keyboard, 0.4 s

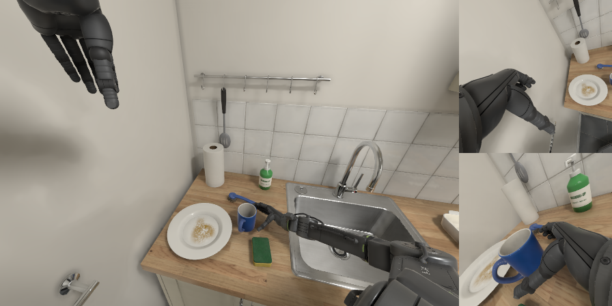R 108 597 491, -94 35 -3, -3 1 100, 81, tips 13 -23 96, 18 101 97, 3 102 98, -11 102 95, -24 99 77. L -156 44 234, 0 100 0, 52 0 -85, 81, tips 13 10 103, 18 -89 104, 3 -90 105, -11 -90 102, -24 -88 86. Camera 663, 0 50 86, 100 0 0

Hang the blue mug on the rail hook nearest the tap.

R> a28 f8 w4 q2 j1
